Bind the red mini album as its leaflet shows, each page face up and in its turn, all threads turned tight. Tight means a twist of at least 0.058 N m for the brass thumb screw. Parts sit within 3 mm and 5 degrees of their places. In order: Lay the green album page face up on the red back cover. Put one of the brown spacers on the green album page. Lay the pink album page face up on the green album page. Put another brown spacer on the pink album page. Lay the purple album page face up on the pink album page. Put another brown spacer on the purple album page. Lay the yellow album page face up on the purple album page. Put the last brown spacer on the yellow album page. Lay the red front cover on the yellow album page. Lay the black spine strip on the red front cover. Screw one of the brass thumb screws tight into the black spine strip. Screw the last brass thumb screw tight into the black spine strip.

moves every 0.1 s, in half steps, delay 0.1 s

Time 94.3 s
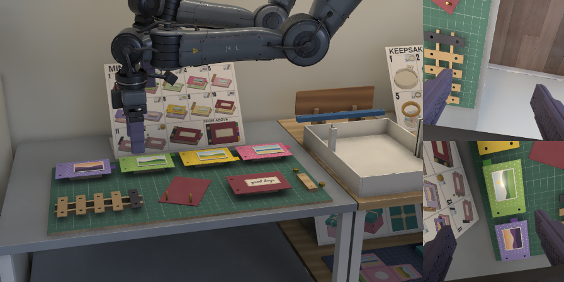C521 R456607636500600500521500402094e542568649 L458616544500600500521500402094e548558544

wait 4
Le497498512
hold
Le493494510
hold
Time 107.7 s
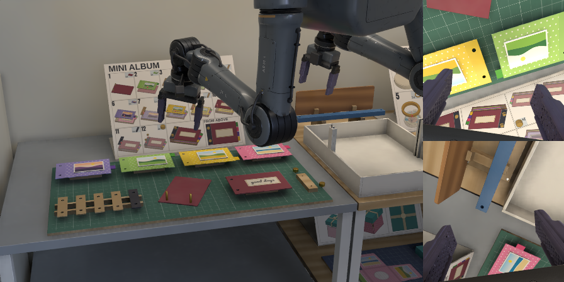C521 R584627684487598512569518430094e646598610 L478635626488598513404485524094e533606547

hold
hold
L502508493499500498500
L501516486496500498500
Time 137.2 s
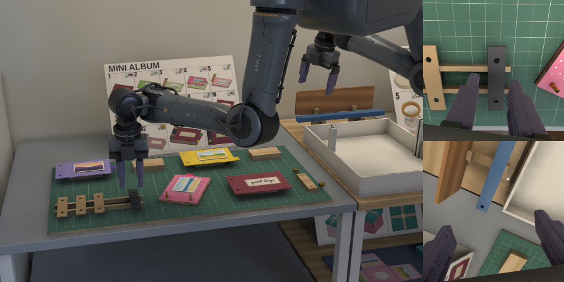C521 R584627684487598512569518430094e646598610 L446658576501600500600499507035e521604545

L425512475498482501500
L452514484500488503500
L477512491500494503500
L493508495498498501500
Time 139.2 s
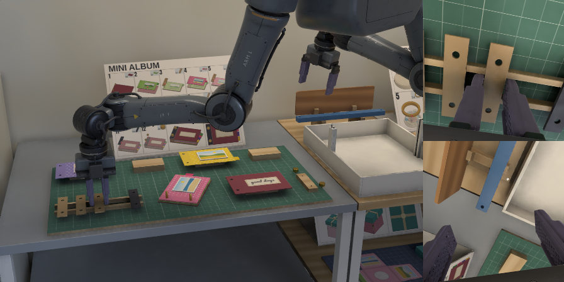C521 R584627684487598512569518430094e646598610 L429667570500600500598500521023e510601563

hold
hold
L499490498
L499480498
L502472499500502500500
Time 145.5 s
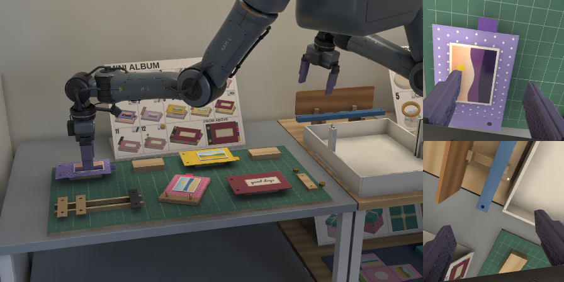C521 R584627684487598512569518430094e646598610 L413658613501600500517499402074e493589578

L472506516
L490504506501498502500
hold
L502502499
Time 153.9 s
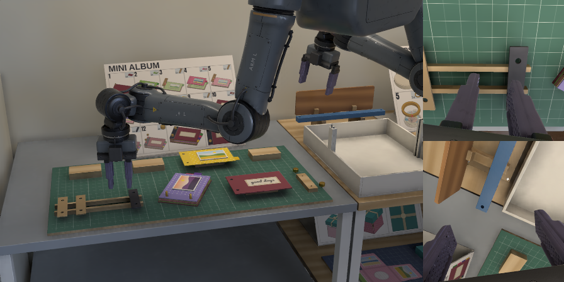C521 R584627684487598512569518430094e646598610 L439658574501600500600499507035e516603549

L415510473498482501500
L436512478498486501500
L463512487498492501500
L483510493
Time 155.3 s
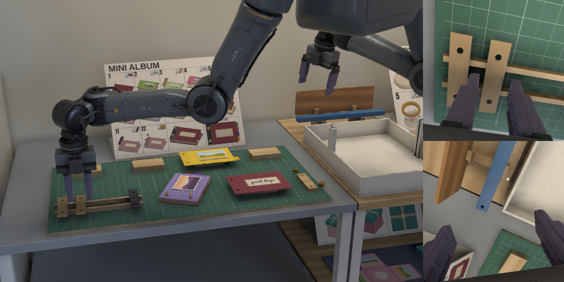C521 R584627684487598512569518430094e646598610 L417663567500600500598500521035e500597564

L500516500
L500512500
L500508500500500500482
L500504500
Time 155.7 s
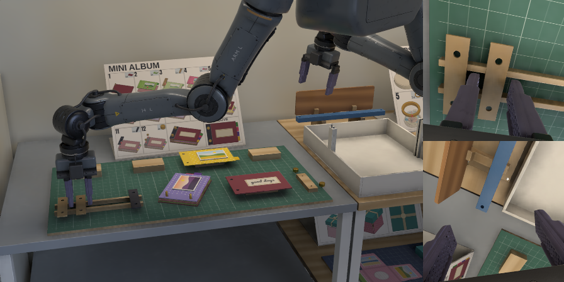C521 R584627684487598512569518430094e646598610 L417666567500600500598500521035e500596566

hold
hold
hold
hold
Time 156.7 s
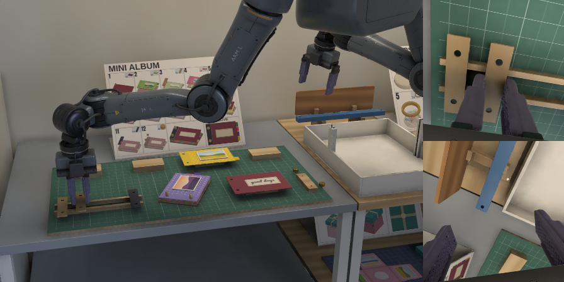C521 R584627684487598512569518430094e646598610 L418664567500600500598500521023e500596565

L528470502500526500500
L549478508500544500500
L572490509500564500500
L589498511502582499500
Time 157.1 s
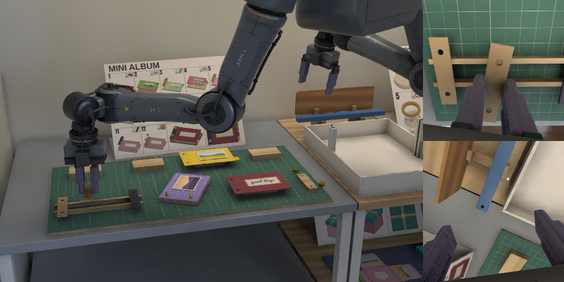C521 R584627684487598512569518430094e646598610 L425658568499600499600501496023e506600556

L601502513502594499500
L610502514500600500500
L612502514499604498500
L612502514499606498500
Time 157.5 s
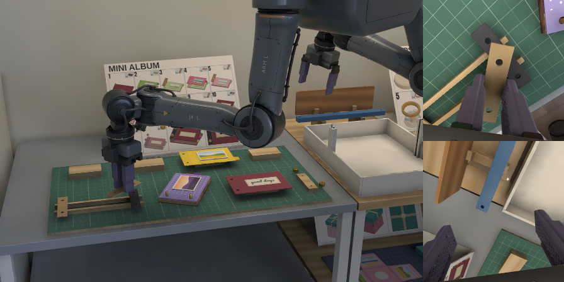C521 R584627684487598512569518430094e646598610 L448658571499600500571500430023e527605546

L607504513502602499500
L598506513502592499500
L584510512500578500500
L569514509500564500500
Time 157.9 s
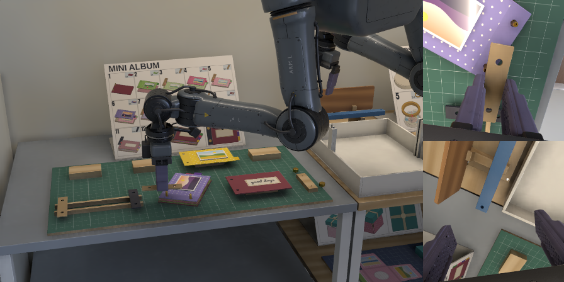C521 R584627684487598512569518430094e646598610 L471659574500600500505500400023e549604538

L545514506500542500500
L524512503500524500500
L508506501
L503502500502502499500
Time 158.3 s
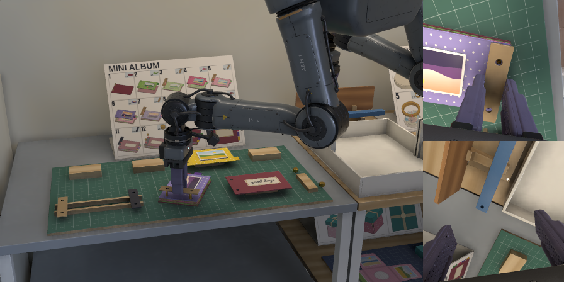C521 R584627684487598512569518430094e646598610 L480661575500600500476500403023e559601535

L500502500
hold
hold
hold
hold
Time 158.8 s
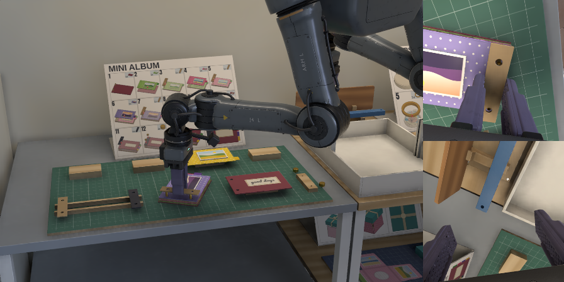C521 R584627684487598512569518430094e646598610 L480662575500600500476500403023e560601537

L496500501
L493500501
L494502500498502501500
L499504498
L502508499
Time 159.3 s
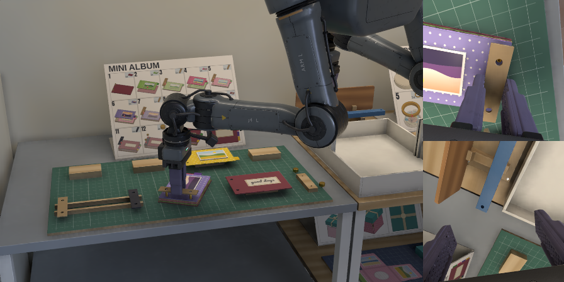C521 R584627684487598512569518430094e646598610 L479662575500600500476500403023e559601537

L501512502
L500514503
L500514500
L499510498
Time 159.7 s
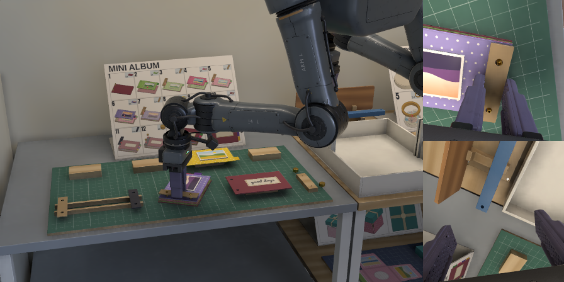C521 R584627684487598512569518430094e646598610 L479664575500600500475500403023e559601538

L500506500
L500504500
hold
hold
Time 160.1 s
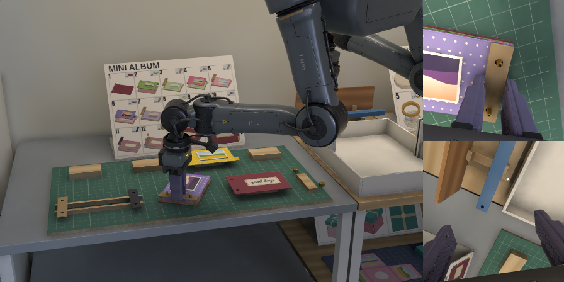C521 R584627684487598512569518430094e646598610 L479666575499600500475500403023e560602539

hold
L500500500500500500512
hold
hold
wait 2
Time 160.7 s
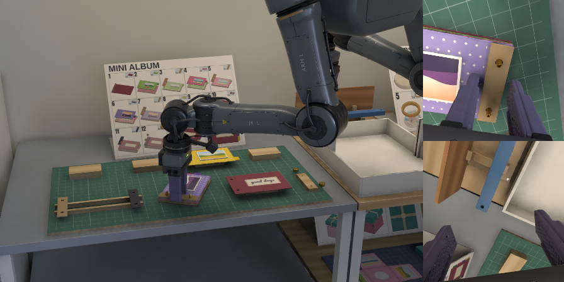C521 R584627684487598512569518430094e646598610 L479666575499600500475500403035e560602539

hold
L500496500
L500488500
L501478502
L501470504500498500500
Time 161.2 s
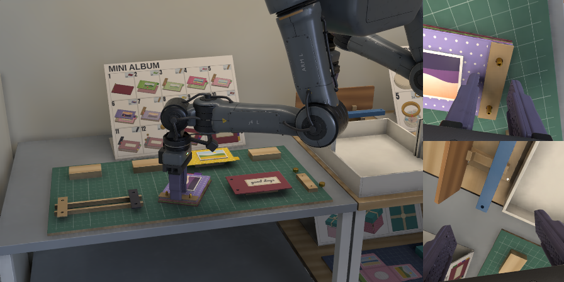C521 R584627684487598512569518430094e646598610 L479664575500600500475500403035e560601538

L504470520500494500539
L510476545502490499500
L516484571502486499500
L522492592500480500500
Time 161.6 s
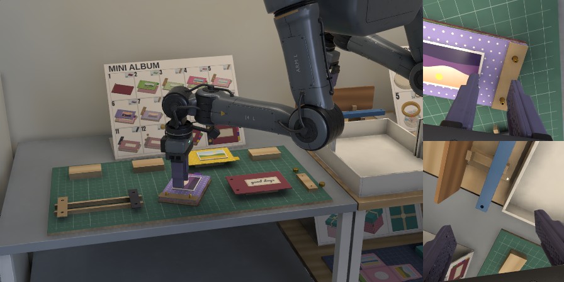C521 R584627684487598512569518430094e646598610 L481658582500600500481500402035e556602533

L526500607499478498500
L529500615500476500500
L529500623502474499500
L531500621502474499500
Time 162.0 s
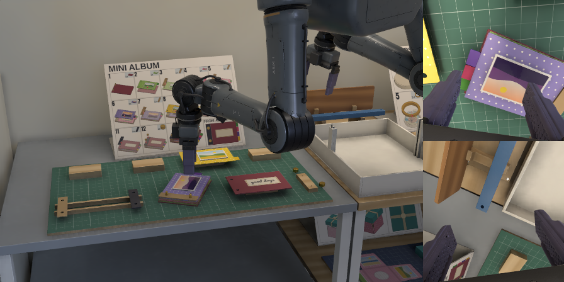C521 R584627684487598512569518430094e646598610 L487658606499600499498499400074e540604534

L529500615502474499500
L524502604500478500500
L519504584500484500500
L515504561503488500500
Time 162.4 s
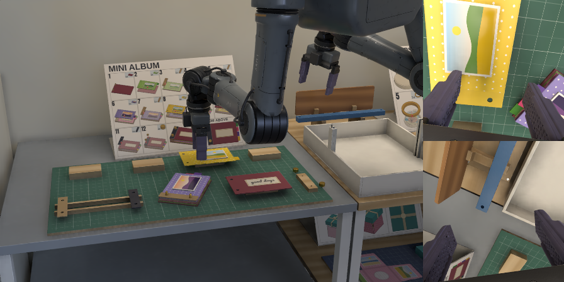C521 R584627684487598512569518430094e646598610 L492658630500600499516499401074e529606549

L512504535503492500500
L505502515
hold
hold
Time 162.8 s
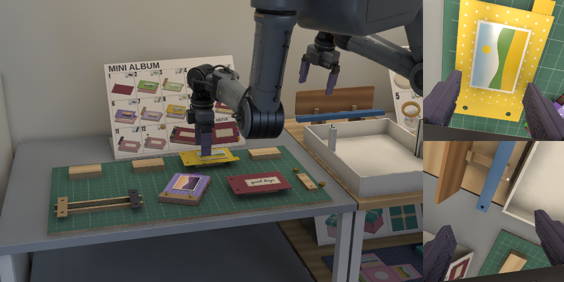C521 R584627684487598512569518430094e646598610 L494659637500600500521500402074e528605556

hold
hold
L500504500
L500508500
L502512499
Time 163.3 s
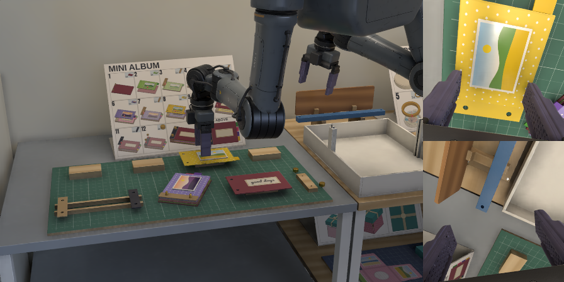C521 R584627684487598512569518430094e646598610 L494660637500600500521500402074e528605556

L502514499
L500516500
L500516500
L502514499
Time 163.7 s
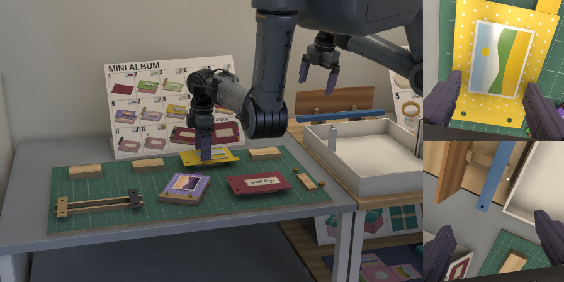C521 R584627684487598512569518430094e646598610 L494663637500600500521500402074e530606557

L500510500500500500479
hold
hold
hold
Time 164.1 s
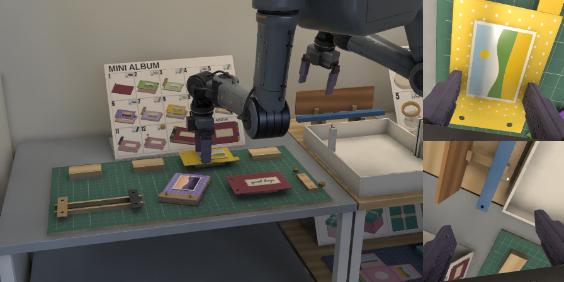C521 R584627684487598512569518430094e646598610 L494664636500600500521500402074e531606557

hold
hold
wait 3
L502496499
L502488499
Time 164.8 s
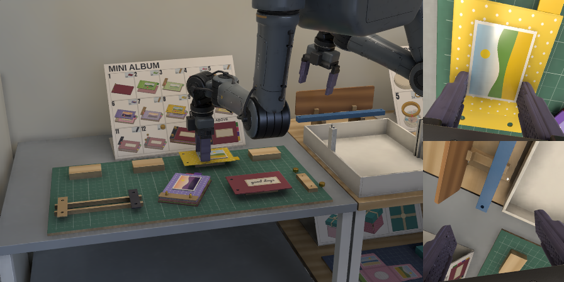C521 R584627684487598512569518430094e646598610 L494664637500600500521500402059e532606557

L499478496500496500500
L495472488500490500500
L491476465500476500500
L486484441499460498500
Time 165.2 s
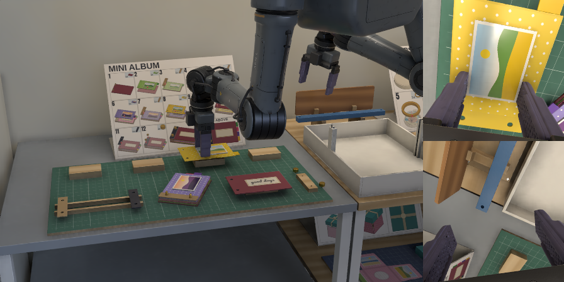C521 R584627684487598512569518430094e646598610 L494659634500600500527501404059e529606555

L478492416499444498500
L473498399500434500500
L471502390500428500500e509492431
L473504389498426501500e512490437
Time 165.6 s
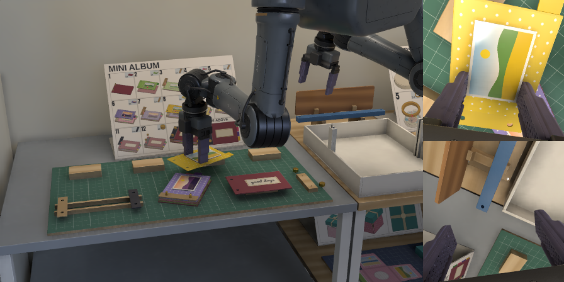C521 R584627684487598512569518430094e646598610 L489658615500600501566500425059e529605542

L473506399498430501500
L477510409497438500500
L482514433499454498500
L486514456500470500500
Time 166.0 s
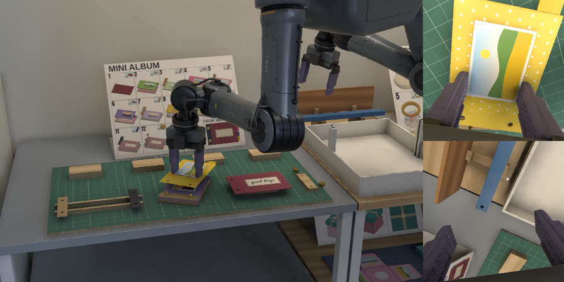C521 R584627684487598512569518430094e646597610 L483659593500600500594500466059e535603532

L494510478498484501500
L499504493498496501500
hold
hold
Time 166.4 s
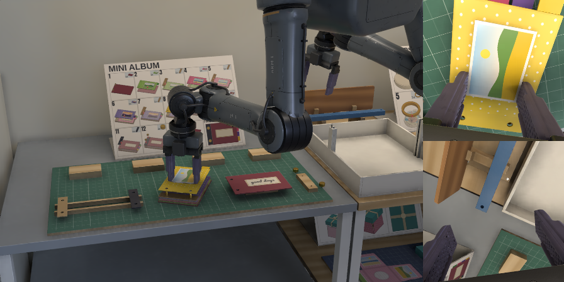C521 R584627684487598512569518430094e646597610 L482661589500600500597500476059e539603532

hold
L500500497
L499500493
L500502494
L502506499
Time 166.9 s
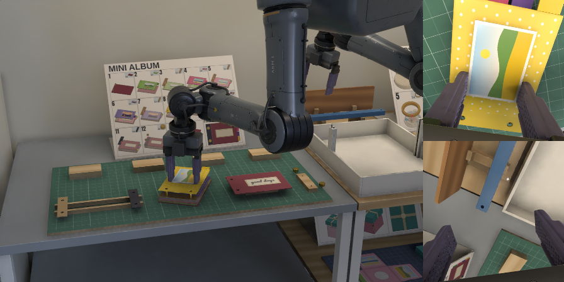C521 R584627684487598512569518430094e646597610 L482661588500600500597500476059e539603531

L500508500
L500510500
L500510500
L500510500
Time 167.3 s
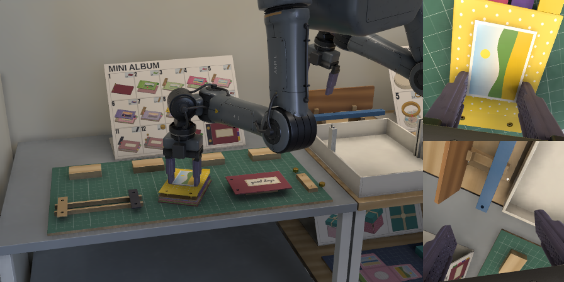C521 R584627684487598512569518430094e646597610 L482663588500600500597500476059e542604533

L500508500
L500506500
hold
hold
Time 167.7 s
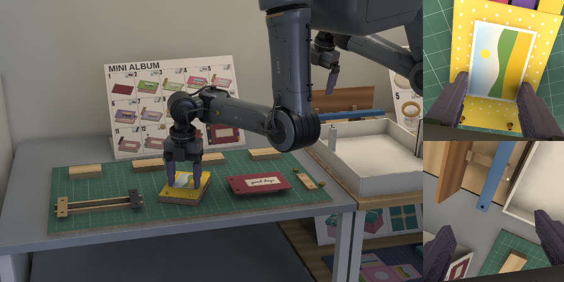C521 R584627684487598512569518430094e646597610 L482665588500600500597500476059e544604536

hold
L500500500500502500515
hold
hold
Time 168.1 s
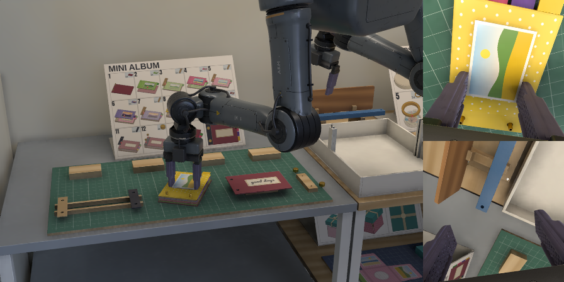C521 R584627684487598512569518430094e646597610 L482665588500600500597500475059e544604536

hold
hold
hold
L500496500
L500490500
